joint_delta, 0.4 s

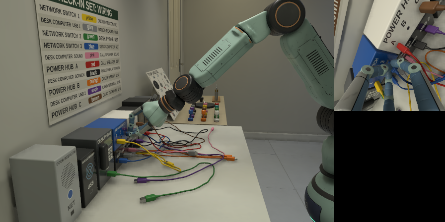R joints -7 16 106 53 -11 132, 648 45 109, 80 -5 -60, -60 3 -80, 2, tips 0 -1 142, 13 4 146, -12 5 146. Torso joints 115. Base. Camera 354 903 381, 18 -96 -22, -98 -19 -1

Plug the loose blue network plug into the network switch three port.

R501516476527504471511t500511492i472488481m526487482 B500500500
